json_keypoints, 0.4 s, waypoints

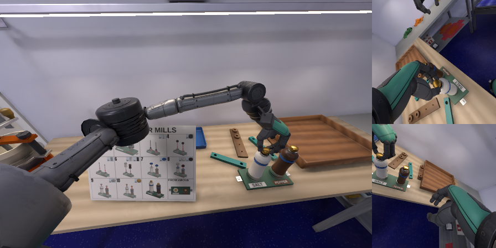R 342 -444 271, 0 -1 -100, 100 -1 0, 28, tips 15 25 125, 24 68 125, 7 68 125, -10 40 66, -22 39 60. L 462 -180 182, -2 0 -100, -8 100 0, 15, tips 15 -30 125, 24 -62 125, 6 -59 125, -10 -43 56, -22 -42 51. Base. Camera 121 20 511, 78 19 -60, 22 -98 -2
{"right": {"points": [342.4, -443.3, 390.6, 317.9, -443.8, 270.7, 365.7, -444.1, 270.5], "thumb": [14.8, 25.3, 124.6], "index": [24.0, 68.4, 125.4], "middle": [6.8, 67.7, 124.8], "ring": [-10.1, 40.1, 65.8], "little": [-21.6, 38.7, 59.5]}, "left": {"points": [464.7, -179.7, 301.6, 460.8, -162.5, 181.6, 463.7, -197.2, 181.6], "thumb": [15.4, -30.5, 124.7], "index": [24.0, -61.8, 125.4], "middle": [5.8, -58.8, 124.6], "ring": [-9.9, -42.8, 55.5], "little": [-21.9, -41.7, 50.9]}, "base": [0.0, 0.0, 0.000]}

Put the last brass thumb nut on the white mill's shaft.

{"right": {"points": [342.5, -443.6, 390.5, 318.3, -444.1, 270.6, 365.5, -444.3, 270.4], "thumb": [14.2, 25.8, 123.9], "middle": [6.8, 68.4, 124.8], "ring": [-10.2, 40.2, 65.8], "little": [-21.1, 39.3, 59.2]}, "left": {"points": [464.0, -179.6, 300.8, 466.8, -171.6, 180.7, 456.2, -189.4, 181.0], "thumb": [15.4, -33.6, 124.7], "index": [23.2, -59.8, 125.4], "middle": [5.8, -57.8, 124.5], "ring": [-10.1, -42.6, 55.7], "little": [-21.5, -41.7, 50.9]}, "base": [0.0, 0.1, 0.000]}
